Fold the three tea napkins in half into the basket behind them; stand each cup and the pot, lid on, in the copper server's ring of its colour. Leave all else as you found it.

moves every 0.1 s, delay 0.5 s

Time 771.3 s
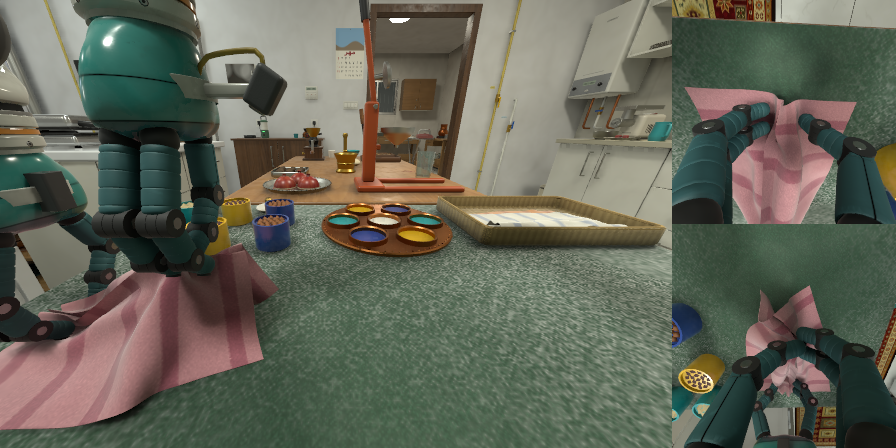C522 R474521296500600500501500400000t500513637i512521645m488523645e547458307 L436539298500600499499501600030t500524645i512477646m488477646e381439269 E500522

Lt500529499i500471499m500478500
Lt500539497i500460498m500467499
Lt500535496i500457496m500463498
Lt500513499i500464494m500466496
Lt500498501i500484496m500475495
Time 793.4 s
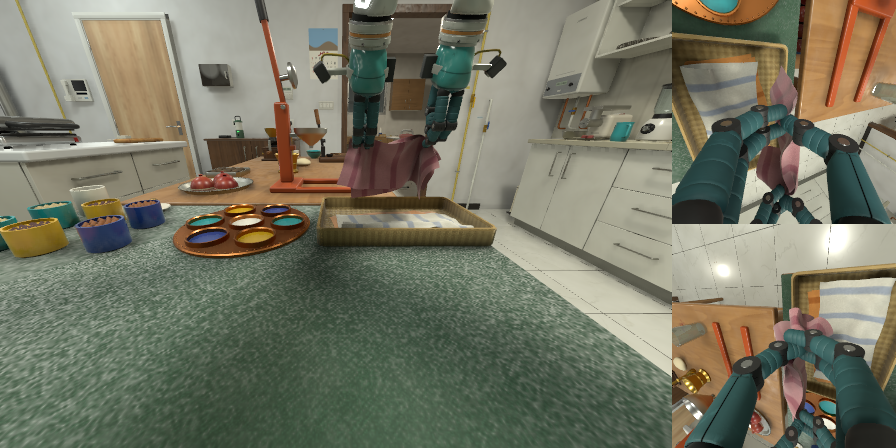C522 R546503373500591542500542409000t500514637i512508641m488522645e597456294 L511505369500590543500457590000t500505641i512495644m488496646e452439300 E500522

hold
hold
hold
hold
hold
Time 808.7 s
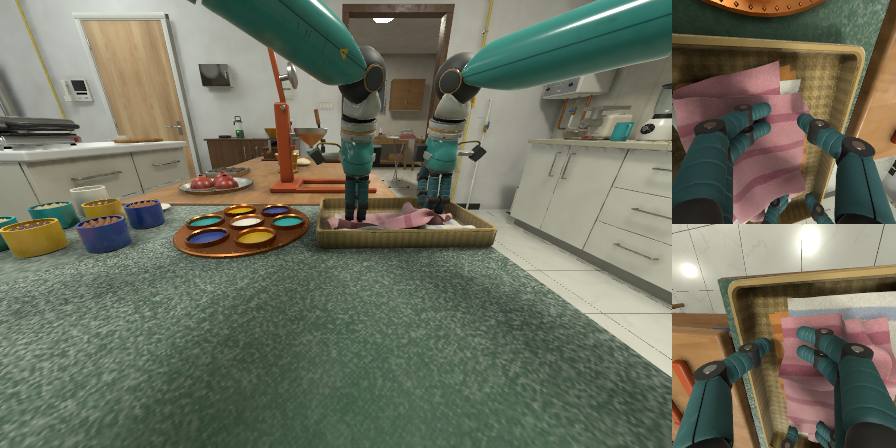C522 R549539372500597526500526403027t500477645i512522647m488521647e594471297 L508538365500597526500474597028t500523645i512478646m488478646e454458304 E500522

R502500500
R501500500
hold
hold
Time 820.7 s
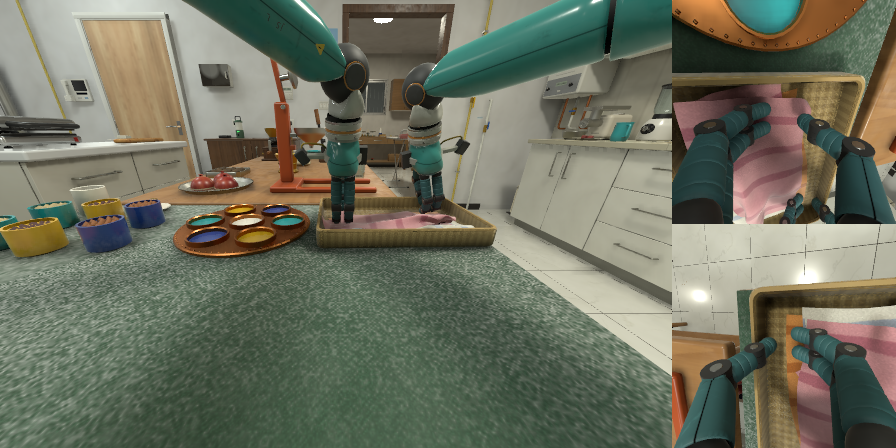C522 R550539376523594526506525403015t500483645i512515646m488516647e581470302 L502538362500597526500474597028t500523645i512478646m488478646e447455305 E500522

R501493500m500503501 L500495501
R500487499 L501491501m500500501
R499487498m500499499 L500492500i500501500m500501500
Rm500498499 L500496499
Rm500498499
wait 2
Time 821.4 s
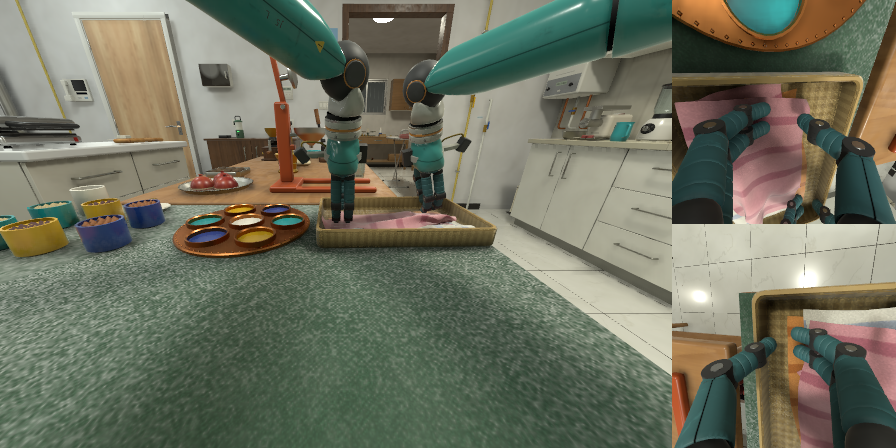C522 R551537376523594526506525403017t500483646i512515646m488518648e582469302 L502537363500597526500474597029t500523645i512477647m488477647e447454304 E500522

R500493497499500501500t500492500i500509501m500507500 L500494500t500508500i500492500m500492500
R500486494499500503500t500486500i500515501m500513500 L501489501499500500500
R501483491498501505500i500513500 L502486501498500500500i500493500
R501486489497501506500 L503487501497500500500
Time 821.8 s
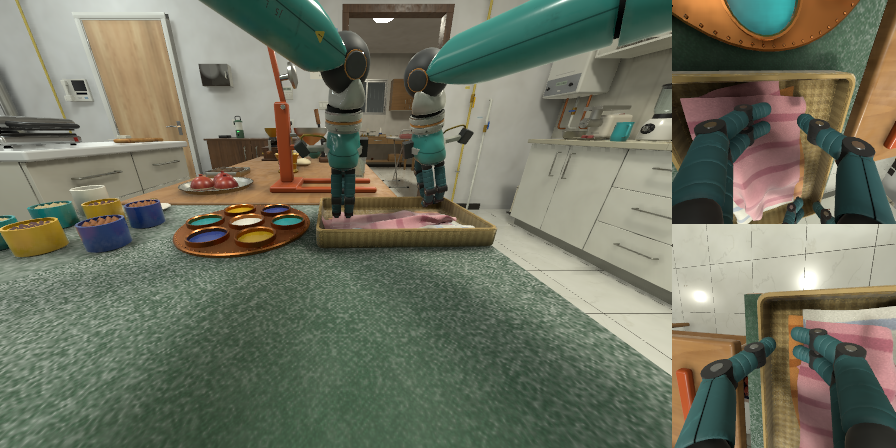C522 R550535375524594526506525403016t500483646i512515646m488517647e582468302 L502535362500597526500474597028t500523645i512478647m488478647e447453304 E500522

R500488487496500508500 L504488502496500500500
R500490485495500509500 L505489502495500500500
R501493485495501510500 L505491502495500500500
R501495486495501509500 L505493502496500500500
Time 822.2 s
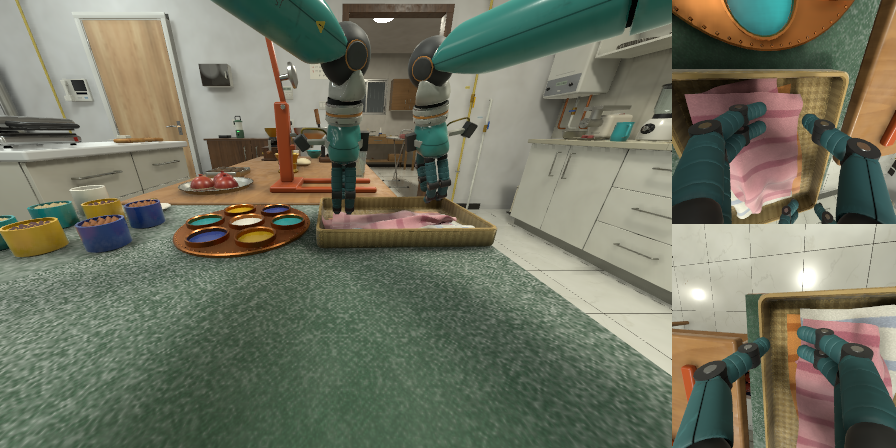C522 R550530373520595524505524403038t500471646i512527647m488527647e585465300 L502531362500597525500475597042t500530645i512471647m488471647e447452304 E500522

R501498490496500507500 L503495501497500500500
R501500494497500504500 L502497501498500500500
R500500497499500502500
hold
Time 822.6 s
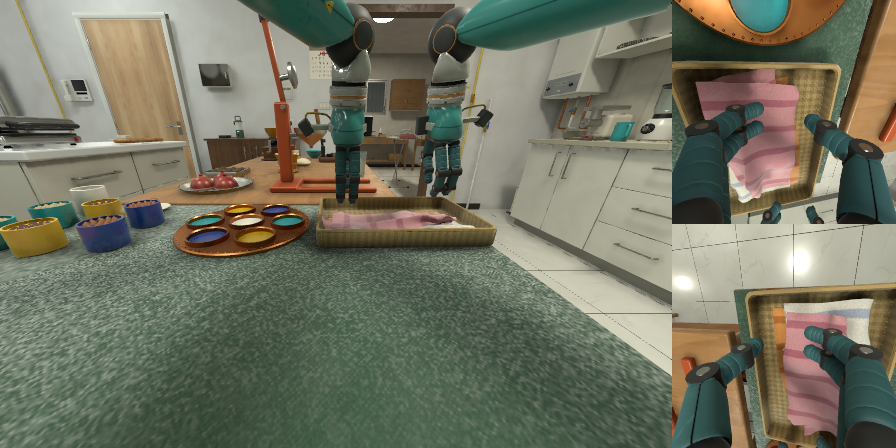C522 R550525366507598518501518402043t500469646i512530647m488530647e593464297 L504526363500598518500482598044t500531645i512470647m488470647e450452304 E500522

hold
hold
R499500500 L499500500
R497500499 L497500499 B501498500
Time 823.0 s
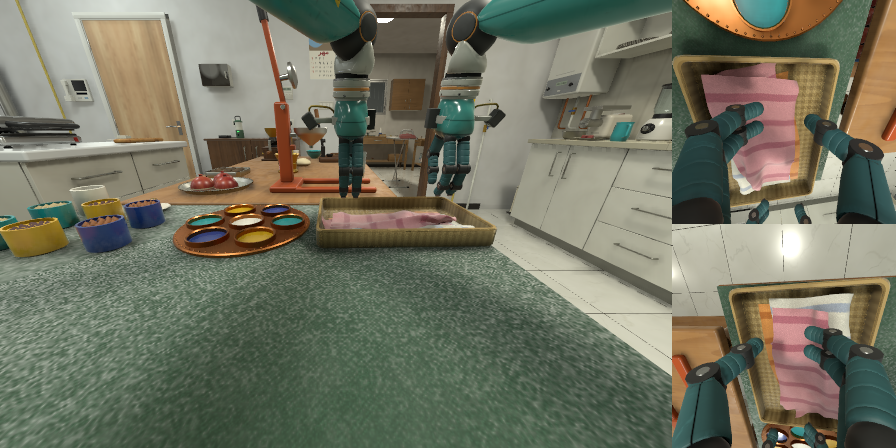C522 R550525363500599514500514401044t500469646i512530647m488530647e596464296 L505525363500599514500486599044t500531645i512470647m488470647e453453304 E500522

R494500498 L495499498 B502495500
R493501498e496496502 L493500498 B502492500
R491501497 L491500497 B503490500
R488500496 L488500495499500500500 B504488500
R487501496 L486500496 B504487500
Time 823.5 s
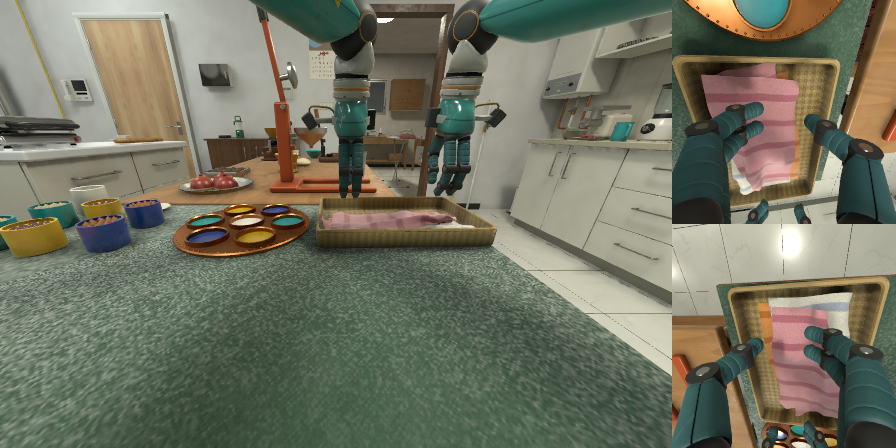C522 R550524363500599514500514401044t500469646i512530647m488530647e596464296 L505525363500599515500485599044t500531645i512470647m488470647e452453304 E500522

R487500497 L487501496 B504487499
R487499496 L487500495 B505487499
R486499495 L486500496 B505486500
R486500496 L486500497 B504487500
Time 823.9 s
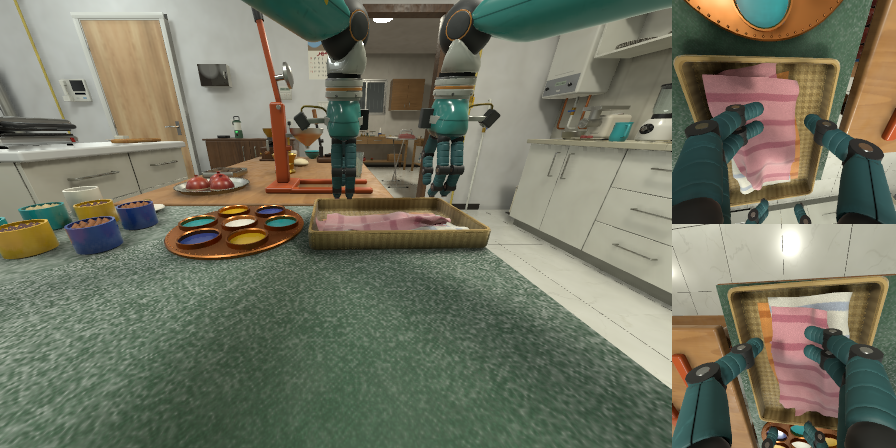C522 R549525361500599514499514401044t500469646i512530647m488530647e598463296 L504525361500599514501486599044t500531645i512470647m488470647e450451304 E500522

R489501497 L489501496 B504489500
R490500497 L490500496 B503490500
R491500497 L492500497 B502492500
R495500498 L495500498 B502495500
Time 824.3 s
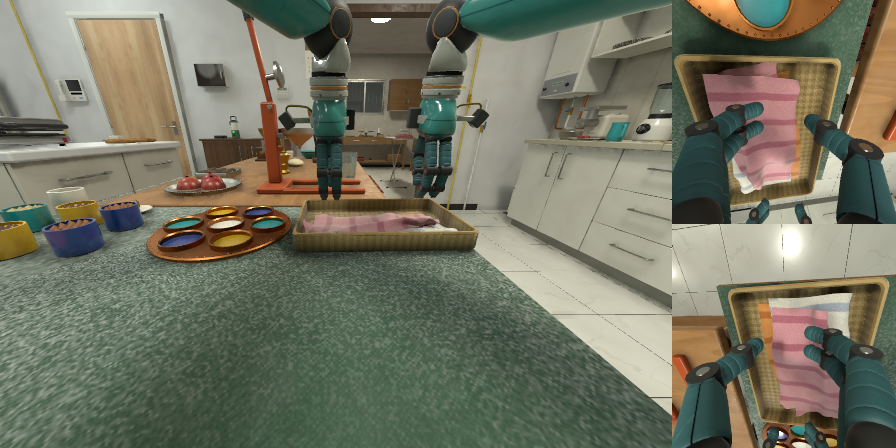C522 R540524363500599514499514401044t500469646i512530647m488530647e592463300 L495524363500599514501486599044t500531645i512470647m488470647e441448307 E500522

hold
R499500500 L498500501
R499500500
hold
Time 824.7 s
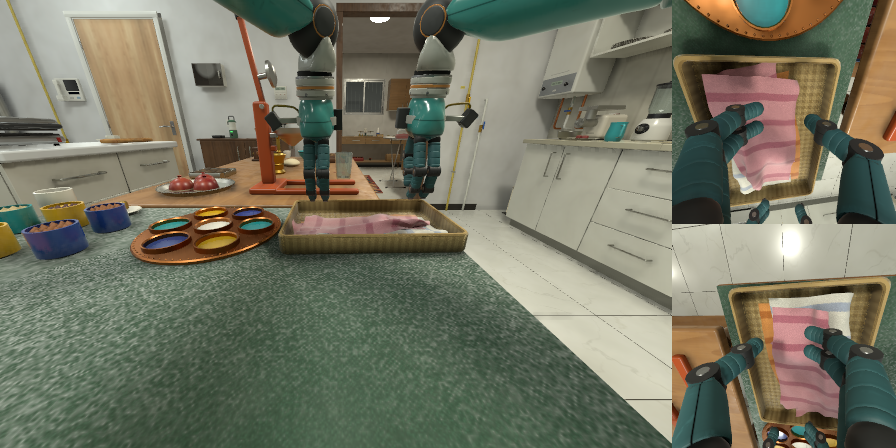C521 R536523358500599514500514401044t500469646i512530647m488530647e591462299 L491523358500599514500486599044t500531645i512470647m488470647e437446303 E500522

hold
hold
hold
R500501500499500500500 L499501500499500500500
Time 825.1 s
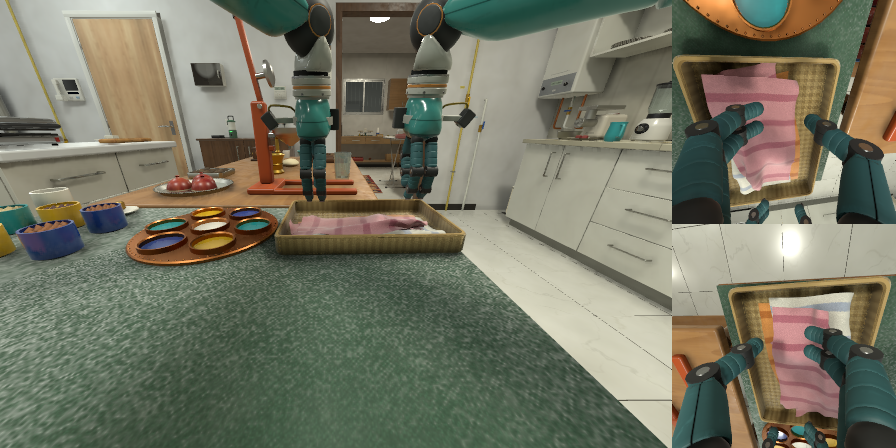C521 R535523358500599514500514401044t500469646i512530647m488530647e589462299 L489523358500599514500486599044t500531645i512470647m488470647e435446303 E500522

R501502499498500500500 L499502499498500500500
R501505498497500500500 L499505498497500500500
R501507498495500500500 L498507497496500500500
R502510498494500500500 L497510497494500500500
R502513498494500500500 L497512498494500500500
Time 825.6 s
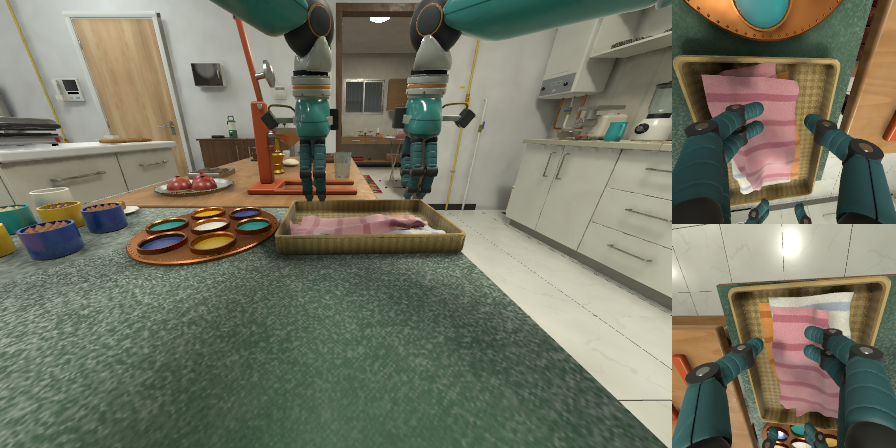C521 R535523358500599514500514401044t500469646i512530647m488530647e589462299 L490523358500599514500486599044t500531645i512470647m488470647e435446303 E500522

R502515498495500500500 L497514498494500500500
R502516499496500500500 L498514498496500500500
R500516499497500500500 L499516498498500500500
R500516499 L500516499499500500500
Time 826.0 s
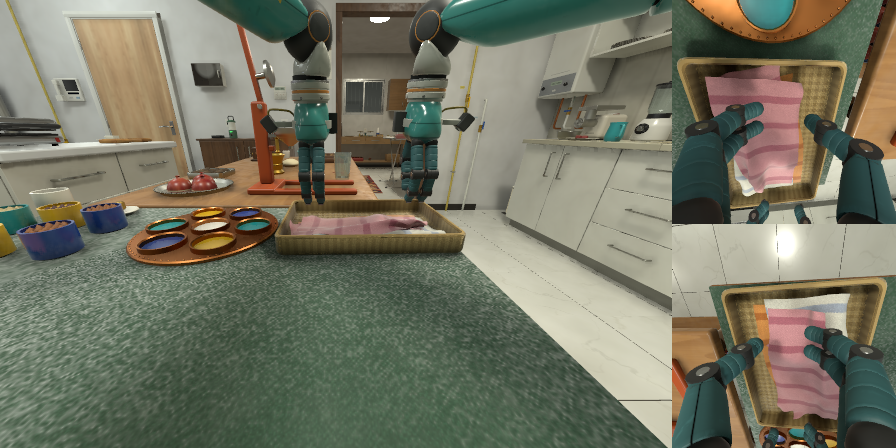C521 R535525357500600508500508400044t500469646i512530647m488530647e588464300 L489525357500600508500492600044t500531645i512470647m488470647e436449303 E500522

R501514500 L500514500
R500512500 L500512500
R500508500 L500508500
R500505500 L499505500
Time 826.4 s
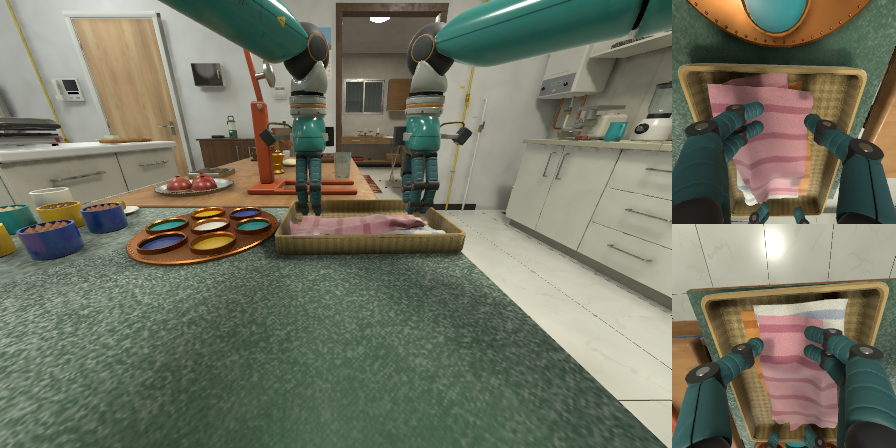C521 R536532356500600501500501400044t500469646i512530647m488530647e585468300 L488532356500600501500499600044t500531645i512470647m488470647e437454304 E500522

R500503500
hold
hold
Rm500501500 Li500499500
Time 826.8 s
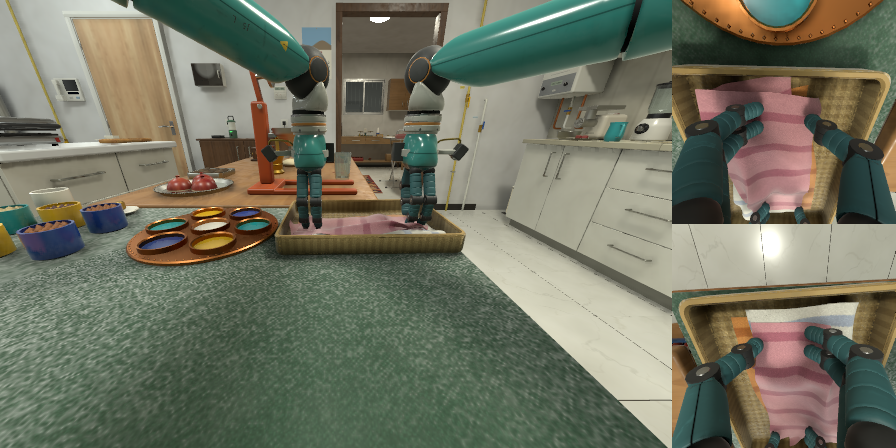C521 R536538356500600500500500400044t500469646i512530647m488530647e585470300 L488537356500600500500500600044t500531645i512470647m488470647e438457305 E500522

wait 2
R500501502499500500500t500508500i500493501m500492500 L500501503498500500500t500493500i500507500m500508500
R500501503t500513500i500489501m500488500 L500501504497500500500t500488500i500511500m500512500
R500501504499500500500t500513500i500488500m500488500 L500500504498500500500t500488500i500511500m500512500
R500501503t500502499i500498499m500499499 L500500504t500490500i500511500m500511500
R500501503t500515494i500488496m500489496 L500501503t500488496i500510497m500510497
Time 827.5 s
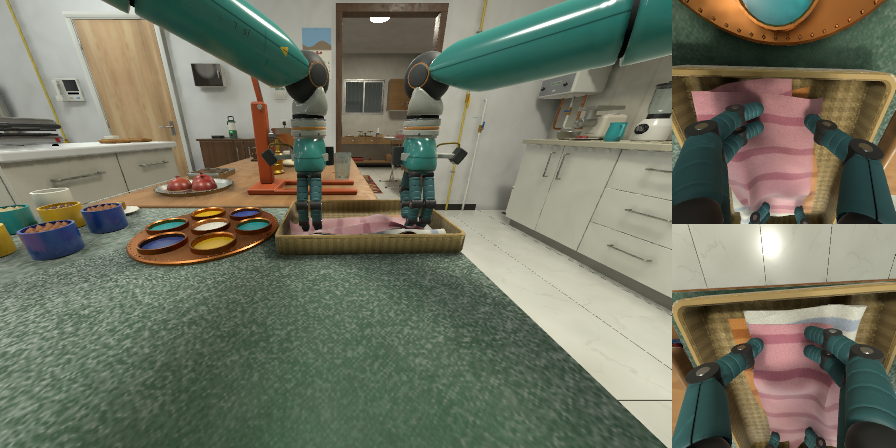C521 R536538356500600500500500400043t500469646i512530646m488529647e585471301 L488538356500600500500500600044t500531645i512470646m488470647e438457305 E500522

R500501503t500526487i500479492m500479492 L500500503t500476489i500519493m500520492
R500501503t500533482i500473489m500473489 L500501503t500470483i500524489m500524488
R500500503t500522487 L500500503t500481490i500516494m500517493
R500500503t500515492i500488495m500485494 L500500503t500491496i500509497m500510497
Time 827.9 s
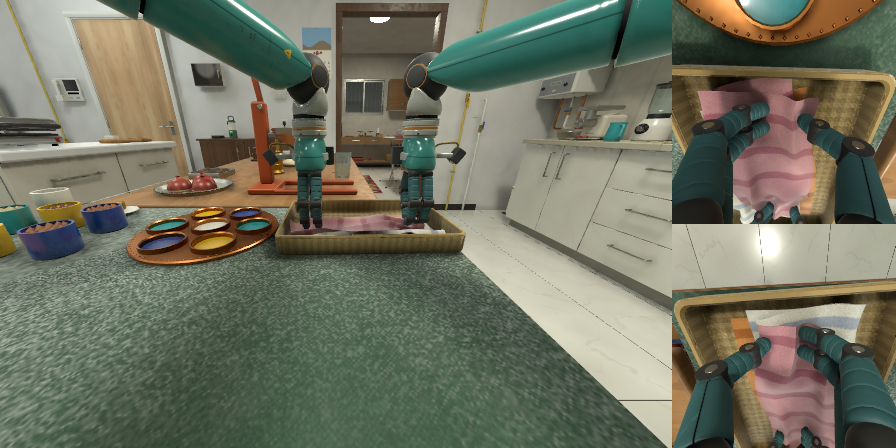C521 R536538358500600498500498400022t500480646i512520647m488519647e583471301 L488538357500600497499503600023t500520645i512479646m488480647e440459305 E500522

R500500503t500510495i500492497m500489496 L500500503t500497500i500504500m500505499
R500500503t500506498i500495499m500492498 L500501503t500501502i500501501m500502500
R500500503t500503500i500498500m500495499 L500501503t500502502i500500501m500501500
R500501502t500500501i500501501m500497500 Lt500504503i500499501m500500501
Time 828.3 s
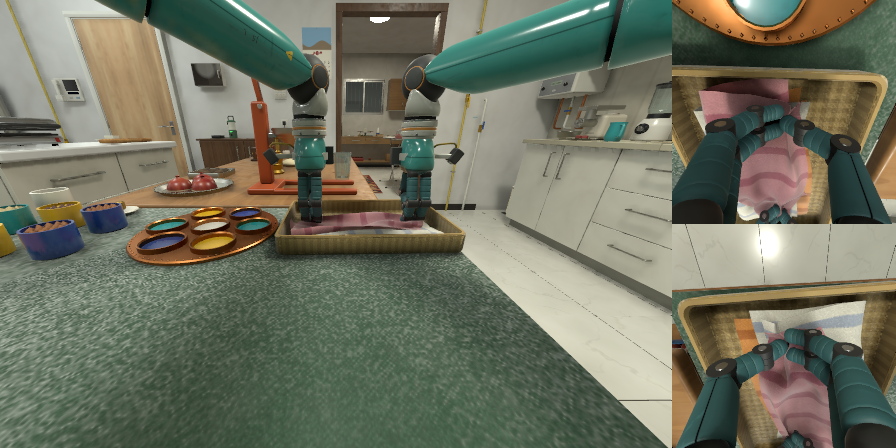C521 R536539359500600498500498400000t500496639i512506642m488509643e582471301 L488538358500600497500503600000t500502638i512494642m488494642e441460305 E500522

R500501501t500499501i500502501m500499500 Lt500504503m500499501
Rt500498502m500499501 Lt500504502i500499500m500498501
Rt500497502i500502502m500500501 Lt500503502i500499501
Rt500497502i500503502m500501501 Lm500498501
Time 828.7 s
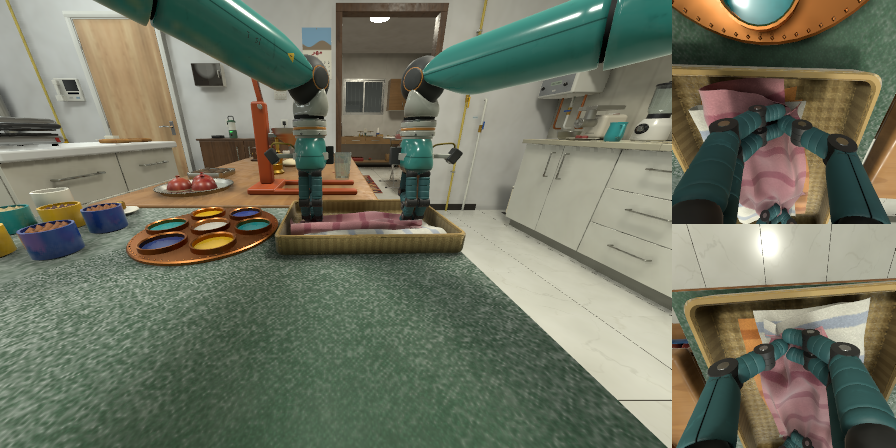C521 R536539360500600499500499400000t500495641i512506643m488509644e581471302 L488538359501600497500503600000t500503641i512493644m488494644e443460305 E500522

Lt500502501i500498501
hold
Lm500499501
Rt500499501 Lt500501501
R500500500t500505498i500497499m500496499 Lt500495498i500503499m500504499
R500499500t500516492i500488495m500488495 Lt500484492i500512495m500512495
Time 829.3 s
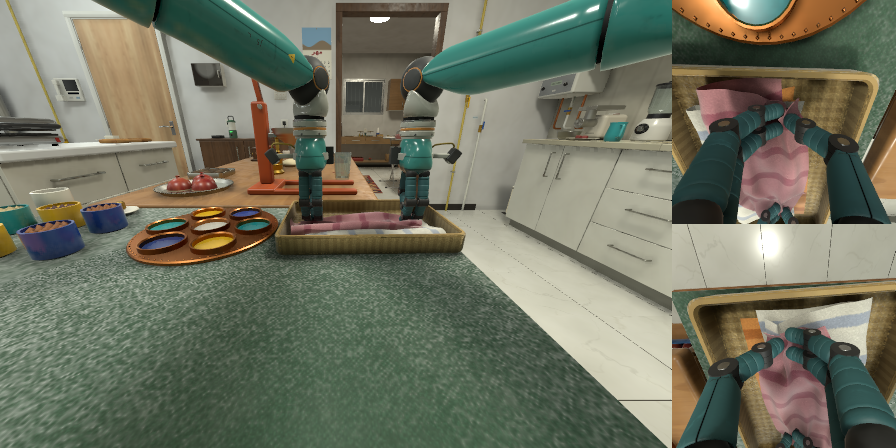C521 R536539360500600499500499400001t500491644i512509645m488509645e581472302 L488538360500600497500503600001t500509644i512491645m488492646e443460305 E500522

Rt500525484i500480490m500479490 Lt500474484i500520490m500520490
Rt500526482i500479489m500477488 Lt500474482i500521489m500522488
Li500520489m500521488
Li500520489
hold
Rt500524484 Lt500478485m500516491
hold
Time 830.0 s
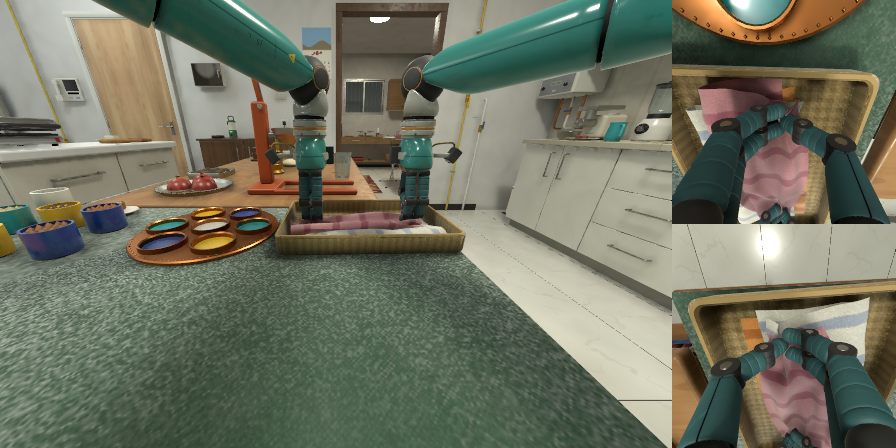C521 R536538360500600499500499400000t500496642i512506644m488507645e581471302 L488538360500600497500503600000t500503642i512495644m488496644e443460305 E500522

hold
R500499500 L500500500
R500498500 L500499500
R500495499 L500497499
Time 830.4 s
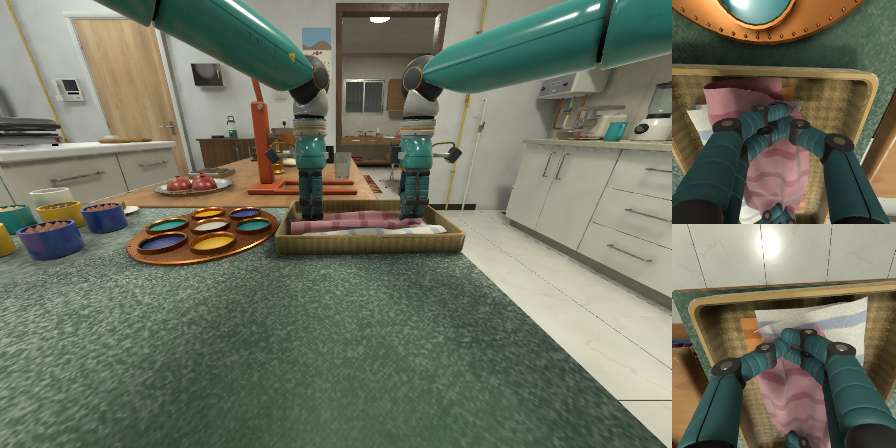C521 R536538360500600499500499400000t500496642i512505644m488506644e581471302 L488538360501600497500503600000t500501641i512495644m488500643e443460305 E500522

R500493498501500500500 L500494498501500501500
R500492497 L500493498i500520489
R500493497 L500493498501500500500
R499493498 L500493498501500500500m500515491
R499493498501500500500 L500493498501500500500
R500495498 L500495498501500500500
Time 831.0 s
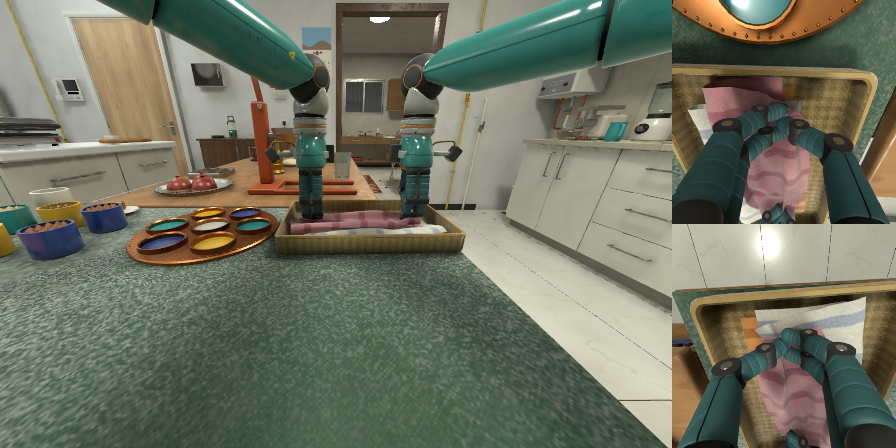C521 R536537360500600499500499400000t500496642i512505644m488506644e582470302 L488537359500600497500503600000t500500641i512496644m488501643e442459305 E500522

R501497499 L500497499
Re499495501
hold
hold
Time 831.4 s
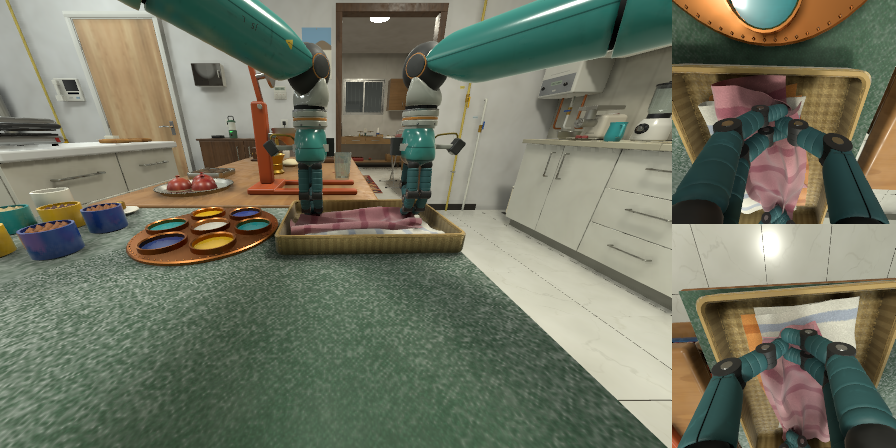C521 R536534359500600500500500400000t500496642i512505644m488506644e583469301 L488534358500600499500501600000t500499640i512496644m488501642e440456305 E500522

hold
hold
R499499499 L500498499
R499497499 L500496499
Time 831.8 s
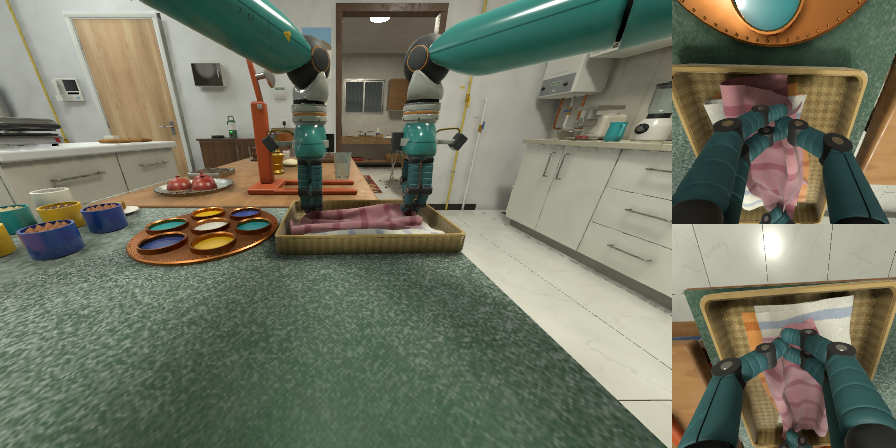C521 R536532358500600501500501400000t500496642i512505644m488506644e584467301 L488532358500600500500500600000t500499640i512496644m488501642e440455304 E500522

R500493498 L500493498501500500500
R501490497501500500500 L500491496
R501486496 L500487496501500500500
R501483495501500500500 L501483496501500500500
R501479495501500500500 L501479496501500500500
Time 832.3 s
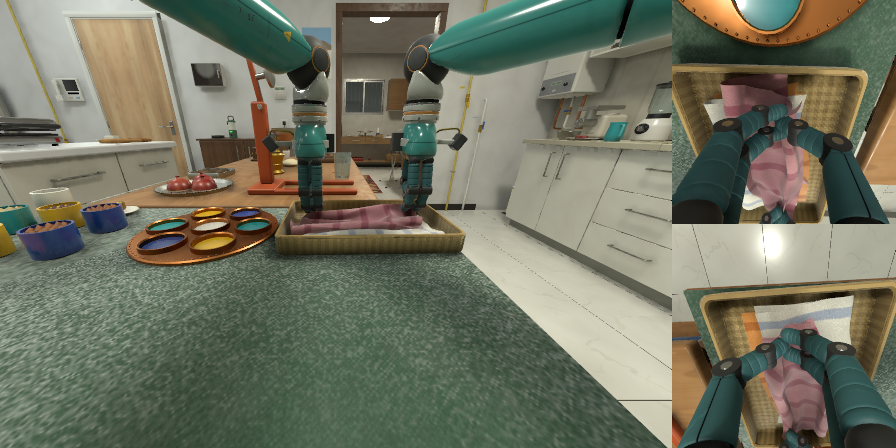C521 R536532358500600500500500400000t500496642i512505644m488506644e584467301 L488532358500600500500500600000t500499640i512496644m488501642e439455304 E500522

R501477495502500500500 L500477495502500500500
R502475496502500500500 L500475496
R502475497502500500500 L499476497501500500500t500479486
R501475500 L498476500502500500500i500520489
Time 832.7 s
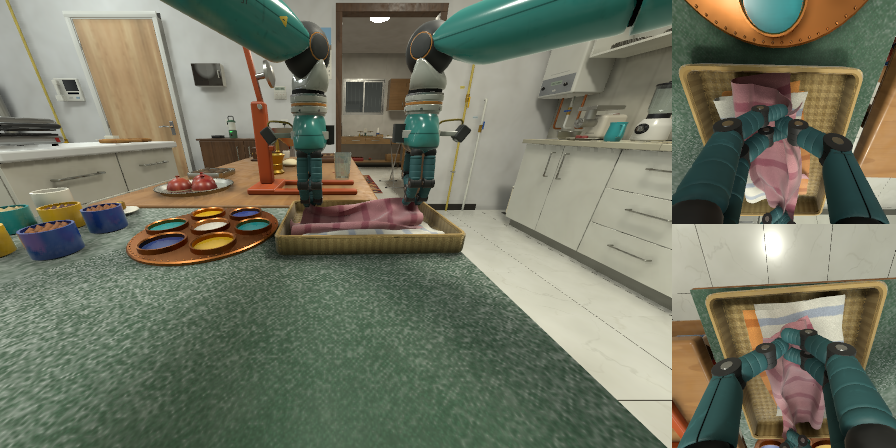C521 R536527357500600502500502400000t500496642i512505644m488506644e587464300 L488527357500600502500498600000t500499640i512496644m488501642e437450304 E500522

R500476501501500500500 L498477501502500501500m500515491
R501475502502500500500 L500474502502500500500
R502475502503500500500e501485498 L500475503503500500500i500521488m500516491
R502475503503500500500e500485498 L500475503e502485495
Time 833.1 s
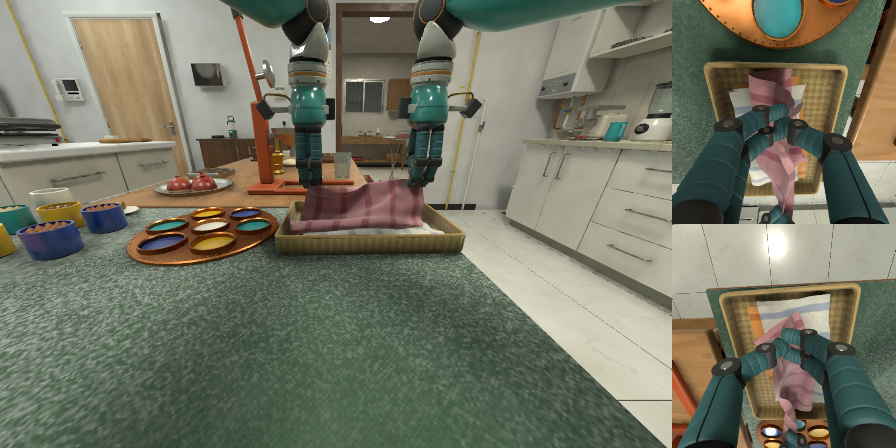C521 R537517355500600505500505400000t500496642i512505644m488506644e590459299 L489516355500600505500495600000t500499640i512497644m488502642e435444302 E500522

R502475504e499488498 L501475504502500500500
R502475505502500500500e497487499 L501476505503500500500
R502477505502500500500 L500477505503500501500t500479485
R502475505503500500500 L500474506
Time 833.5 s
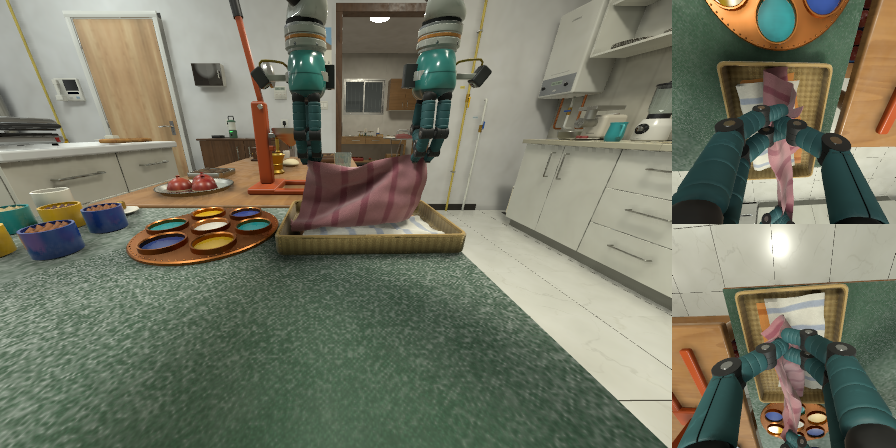C521 R537506355500600508500508400000t500496642i512505644m488506644e590454298 L488506355500600507500493600000t500498640i512496645m488502642e433438300 E500522

R502477505 L500477506502500500500
R502475507502500500500 L500476507503500500500
R501477507502500500500 L500476508
R501479507502500499500 L500479507502500500500
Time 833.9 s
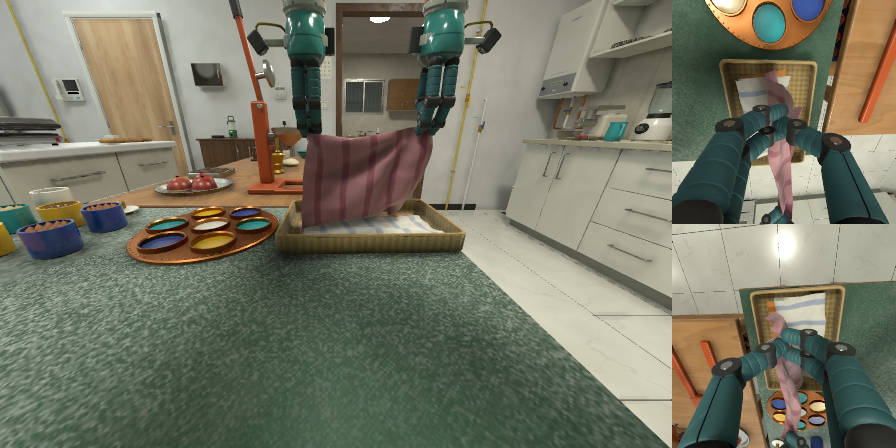C521 R538494358500599512500512401000t500496642i512505644m488506644e589447297 L488495357500599511500489599000t500498640i512497645m488502642e435432299 E500522

R501483507502500499500 L500483507502500500500
R501486505502500500500 L500486506
R501490504 L500490504501500500500
R501493503 L500493503
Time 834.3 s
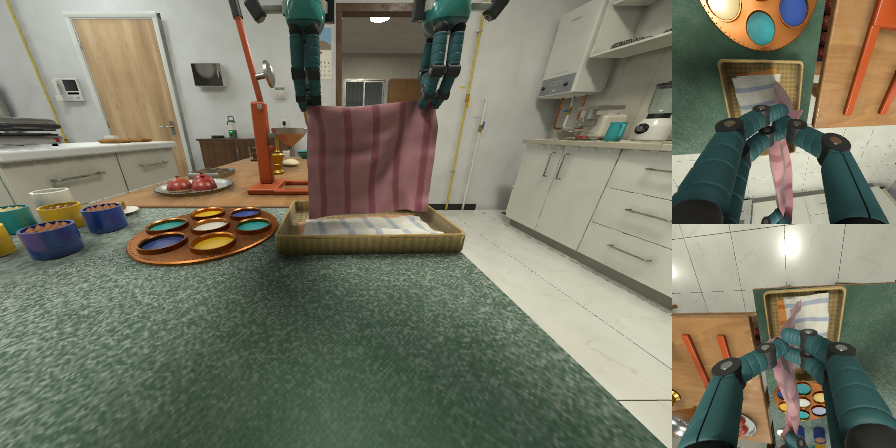C521 R539484360500599515500515401000t500496642i512505644m488506644e587444297 L488484360500599515500485599000t500498640i512496645m488502642e437429297 E500522

R500496502 L500496502
R500498501 L500498501
hold
hold
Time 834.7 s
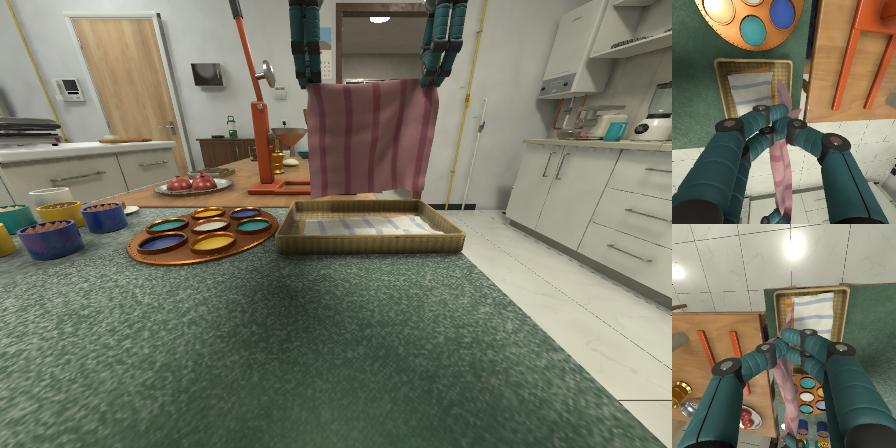C521 R539477363500599517500517401000t500496642i512505644m488506644e584441297 L488477363500599517500483599000t500498641i512496645m488502642e440428297 E500522

Li500522487
hold
hold
hold
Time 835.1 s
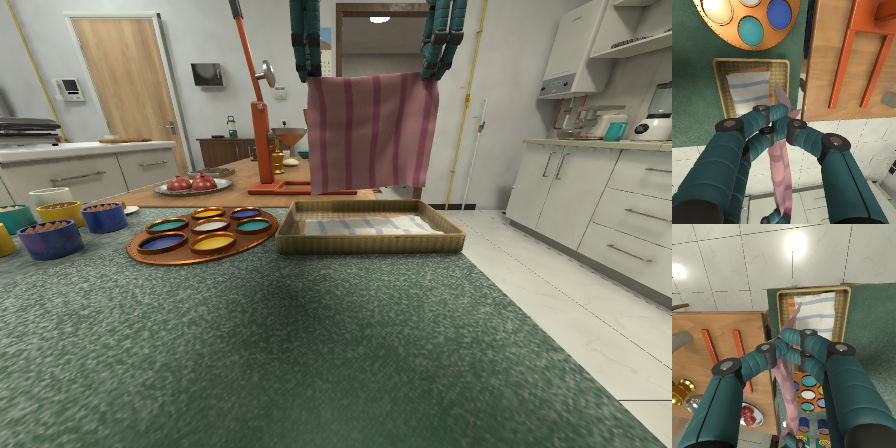C521 R539475364500598517500517402000t500496642i512505644m488506644e584440297 L488475364500599517500483599000t500498640i512496645m488502642e441427297 E500522

hold
hold
hold
hold
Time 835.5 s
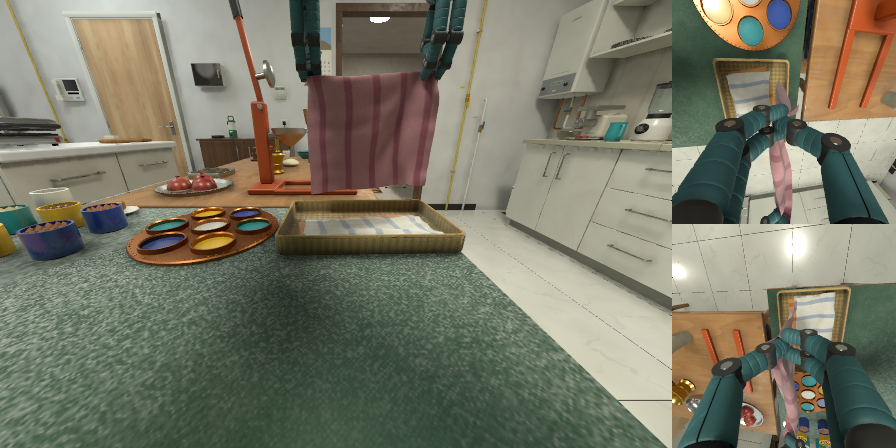C521 R539475364500598517500517402000t500496642i512505644m488506644e584440297 L488475364500599517500483599000t500498640i512497645m488502642e441427297 E500522

hold
hold
hold
R500501501 L500501501
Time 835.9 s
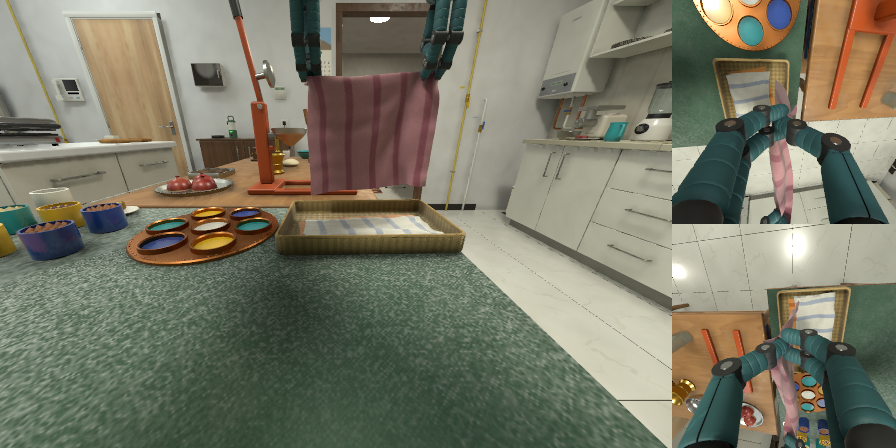C521 R539475363500598517500517402000t500496642i512505644m488506644e584440297 L488475363500599517500483599000t500498640i512497645m488502642e441427297 E500522

R500502503
R500505505 L499502502
R500507506 L499503503
R500509507 L499505504
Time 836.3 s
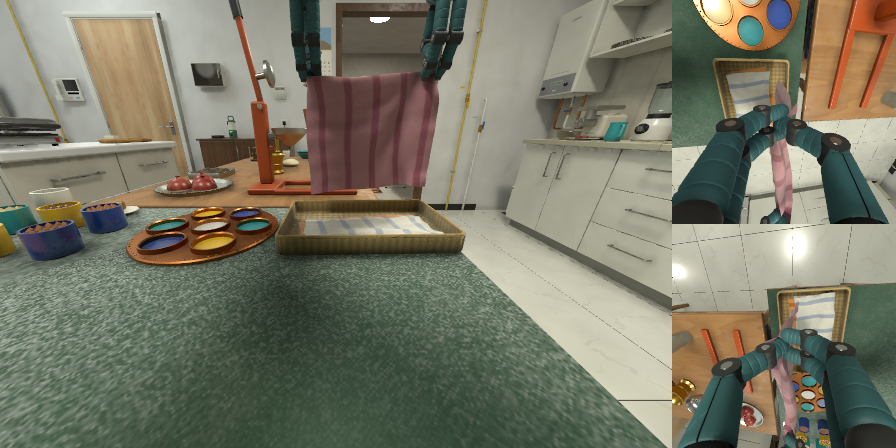C521 R539475363500598517500517402000t500496642i512505644m488506644e584440297 L488475364500599517500483599000t500498640i512497645m488502642e441427297 E500522

R500510508 L498507504
R500513508 L497508503
R500515508 L497509503
R500517506 L498511502
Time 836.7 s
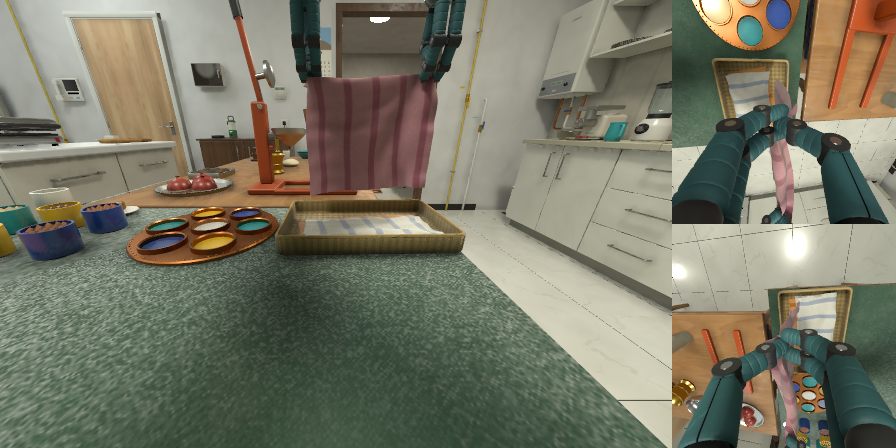C521 R540477365500598517500517402000t500496642i512505644m488506644e583441298 L488476364500599517500483599000t500498640i512497645m488502642e441428297 E500522

R500517504 L498513501
R500517502 L498513501
R500517500e505504499 L498513499
R500517496 L498514496
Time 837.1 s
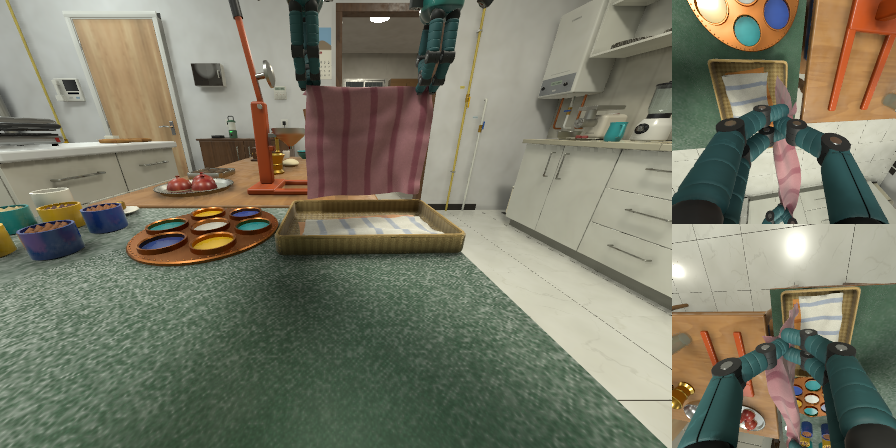C521 R539482368500599517500517401000t500496642i512505644m488506644e581444299 L487479366500599517500483599000t500498640i512497645m488502642e441430298 E500522

R499516492 L498515492
R500516489 L499516490
R501513488 L500514489
R501513487 L500512487499500500500
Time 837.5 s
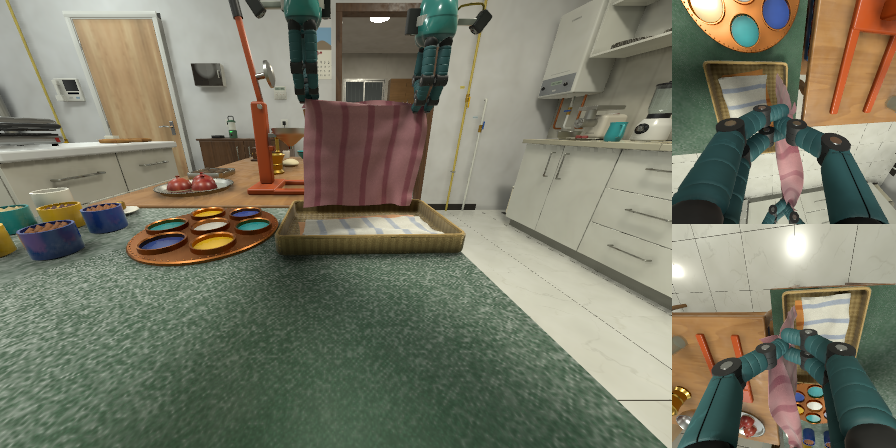C521 R539489370500598517500517402000t500496642i512505644m488506644e582447300 L487485366500599517500483599000t500498640i512497645m488502642e439432299 E500522

R501512486498500500500 L499512486498500500500
R500512485 L499512486498500500500
R501512485498501500500 L499511486497500500500
R501511485498501500500 L500511486
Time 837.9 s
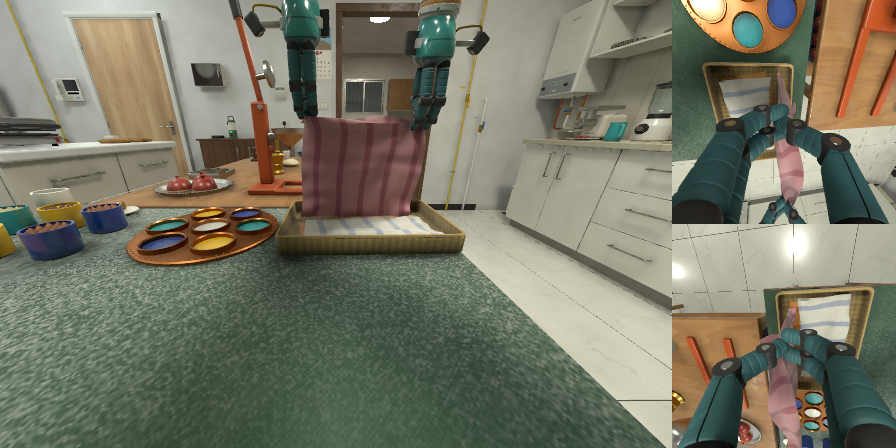C521 R539497366500598518500518402000t500497642i512505644m488506644e587450299 L486491363500598517500483598000t500498640i512497645m488502642e434433299 E500522

R501511485497500500500 L500512486498500500500
R501512485 L499512486498500500500
R500512486498500500500 L499512486498500500500
R500512486498500500500 L499513486498500500500e496499499
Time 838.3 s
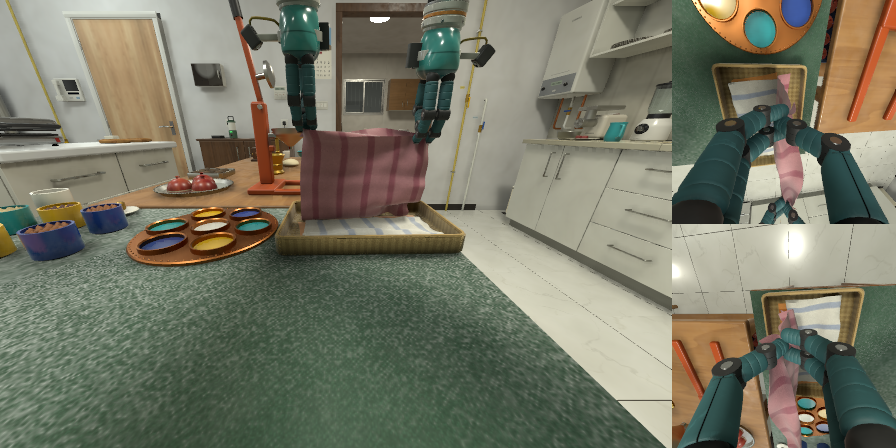C521 R539502360500599516500516401000t500497642i512505644m488506644e591453297 L486497357500599515500485599000t500498640i512497645m488502642e431433298 E500522

R501513486 L500513486498500500500
R501513486498500500500e508503496 L500512486498500500500
R501512486e506501497 L500512486498501500500
R500512487 L499512487498500500500
